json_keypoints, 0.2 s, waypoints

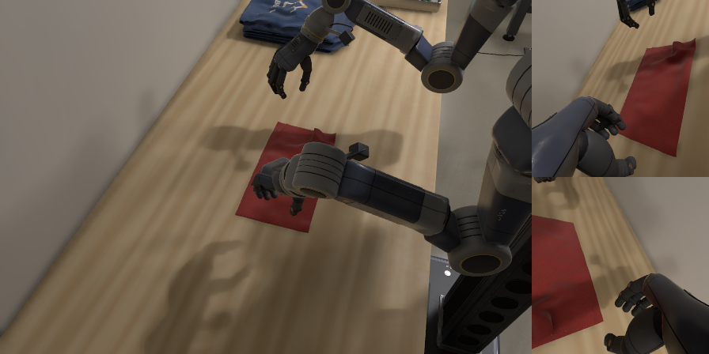R 499 -166 118, 0 0 -100, 74 67 0, 40, tips 15 19 125, 21 74 125, 4 75 125, -13 75 122, -28 77 109. L 415 176 117, 0 0 -100, -74 67 0, 40, tips 15 -19 124, 21 -74 125, 4 -75 125, -13 -75 122, -28 -76 109. Base. Camera 280 662 778, 22 -61 -76, -95 -31 -3
{"right": {"points": [499.3, -166.0, 237.6, 476.8, -186.4, 117.7, 521.3, -145.9, 117.5], "thumb": [15.1, 19.2, 124.8], "index": [21.1, 74.1, 125.4], "middle": [4.2, 74.5, 125.1], "ring": [-12.7, 75.0, 121.5], "little": [-27.9, 76.7, 109.2]}, "left": {"points": [415.5, 176.3, 237.0, 393.0, 196.6, 117.1, 437.5, 156.1, 117.0], "thumb": [14.9, -19.2, 124.5], "index": [21.1, -74.3, 125.4], "middle": [3.7, -74.5, 125.3], "ring": [-12.9, -74.7, 121.7], "little": [-27.9, -76.4, 109.0]}, "base": [0.0, 0.0, 0.000]}

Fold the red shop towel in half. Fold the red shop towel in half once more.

{"right": {"points": [502.7, -143.9, 237.6, 482.7, -166.9, 117.7, 522.0, -121.2, 117.5], "thumb": [15.2, 19.1, 124.8], "index": [21.1, 74.4, 125.3], "middle": [4.2, 74.6, 125.0], "ring": [-12.7, 74.4, 122.0], "little": [-27.8, 76.8, 109.2]}, "left": {"points": [412.3, 154.2, 237.0, 392.3, 177.0, 117.1, 431.6, 131.4, 117.0], "thumb": [15.0, -19.4, 124.5], "index": [21.0, -74.5, 125.4], "ring": [-12.8, -74.4, 121.7], "little": [-27.9, -76.5, 109.0]}}
